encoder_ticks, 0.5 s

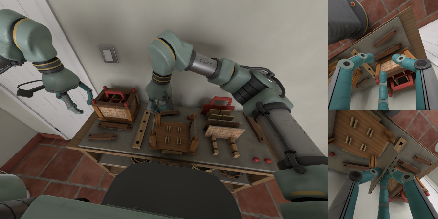R joints 92 4 -71 100 -131 122 142, 425 92 234, 5 18 -98, -2 98 18, 1, tips 0 -12 146, 5 5 145, -5 5 144. L joints 103 72 -76 117 -131 145 81, 373 384 265, 0 -1 -100, 0 100 -1, 44, tips 0 30 146, 26 -15 146, -26 -15 147. Torso joints 381. Base. Camera 106 14 567, 69 9 -72, 13 -99 0
3093,2099,1241,3180,552,3440,3664,1,0,-12,146,5,5,145,-5,5,144,3217,2866,1187,3374,557,3693,2966,44,0,30,146,26,-15,146,-26,-15,147,381,0,0,2048

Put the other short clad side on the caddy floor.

3085,2110,1235,3200,551,3428,3645,37,0,19,124,-25,-16,113,26,-15,112,3217,2866,1187,3374,557,3693,2966,43,0,29,147,25,-15,146,-26,-15,147,381,0,0,2048
